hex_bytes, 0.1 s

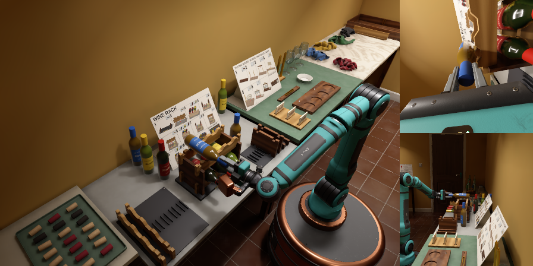R 106 850 841, -74 1 67, 2 100 1, 29. Base. Camera 1085, 1 64 77, 100 -1 0

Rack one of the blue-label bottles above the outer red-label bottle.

7F982E802800800800FFF800800800
